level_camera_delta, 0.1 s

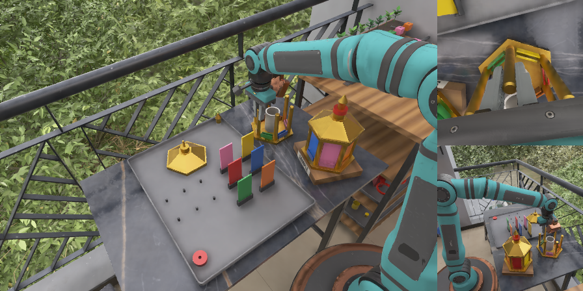R 101 647 793, 0 100 0, -55 0 83, 15. Camera 1479, -5 71 71, 100 8 0

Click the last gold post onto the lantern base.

R500517499500500500485
